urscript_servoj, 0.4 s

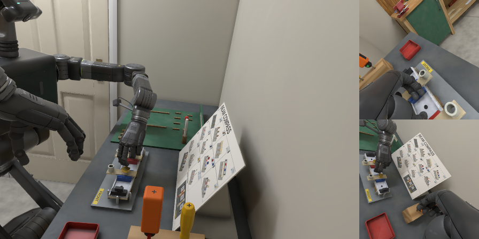R joints 109 57 -69 72 107 -92 -28, 518 -352 312, 0 0 -100, 64 77 0, 64, tips 14 7 124, 21 86 126, 4 87 126, -13 87 122, -27 89 109. L joints 92 26 -89 86 107 -57 -31, 499 -5 76, 0 0 -100, -9 100 0, 29, tips 11 -28 123, 24 -71 125, 6 -71 125, -10 -40 66, -21 -39 60. Torso joints 263. Base. Camera 846 -651 593, -23 87 -43, 94 31 11
servoj([1.8961, 0.9968, -1.2031, 1.2556, 1.8762, -1.6120, -0.4935]) # right
rq_move(84) # right
set_thumb([0.014, 0.007, 0.124]) # right
set_index([0.021, 0.086, 0.126]) # right
set_middle([0.004, 0.087, 0.126]) # right
set_ring([-0.013, 0.087, 0.122]) # right
set_little([-0.027, 0.089, 0.109]) # right
servoj([1.6070, 0.4625, -1.5565, 1.4946, 1.8664, -0.9969, -0.5473]) # left
rq_move(179) # left
set_thumb([0.011, -0.028, 0.123]) # left
set_index([0.024, -0.071, 0.125]) # left
set_middle([0.006, -0.071, 0.125]) # left
set_ring([-0.010, -0.040, 0.066]) # left
set_little([-0.021, -0.039, 0.060]) # left
set_torso([0.263])
set_base([0.000, 0.000, 0.0000])

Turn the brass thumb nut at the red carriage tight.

servoj([1.8965, 0.9938, -1.2039, 1.2538, 1.8752, -1.6119, -0.4931]) # right
rq_move(85) # right
set_thumb([0.015, 0.007, 0.124]) # right
set_middle([0.004, 0.087, 0.125]) # right
set_ring([-0.013, 0.087, 0.121]) # right
servoj([1.6024, 0.5335, -1.5558, 1.5907, 1.8484, -0.9879, -0.5172]) # left
rq_move(165) # left
set_thumb([0.017, -0.022, 0.124]) # left
set_index([0.024, -0.071, 0.126]) # left
set_middle([0.007, -0.071, 0.126]) # left
set_ring([-0.010, -0.040, 0.065]) # left
set_little([-0.022, -0.039, 0.059]) # left
set_base([0.000, 0.000, 0.0002])
